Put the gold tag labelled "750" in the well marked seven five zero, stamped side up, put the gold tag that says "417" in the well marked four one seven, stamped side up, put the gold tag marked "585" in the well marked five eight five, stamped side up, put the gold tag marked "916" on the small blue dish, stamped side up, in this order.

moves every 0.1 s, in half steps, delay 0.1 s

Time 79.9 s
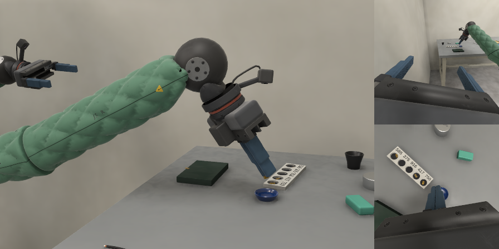C512 R533557418553585497535475410000e388557442 L413523551591507460459526413110e244558556

R490510487
hold
hold
hold
R508502502
R516506504
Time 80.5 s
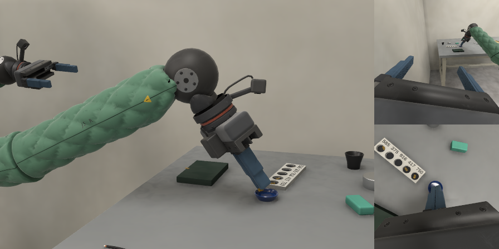C512 R533560415553584495532474409000e387557442 L413524551591507460459526412110e244558556

R514508503
R504506502
R498504501
R497500499500500500510
R497498499500500500507
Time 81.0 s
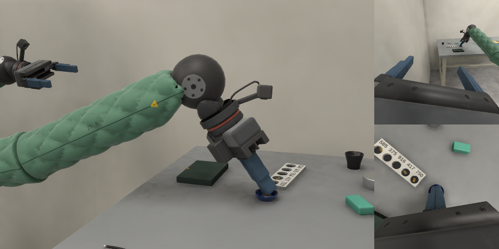C512 R534562416553585495532474409000e388557442 L413524551591507460459526412110e243558556

hold
hold
hold
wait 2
R497496502
R496496505
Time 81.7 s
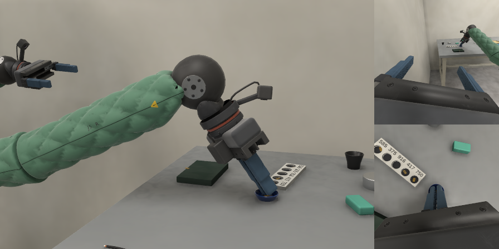C512 R534563416553585495532474409004e388557442 L413524551591507460459526412110e244558556

R496496505
R498496504
hold
R498496501
hold
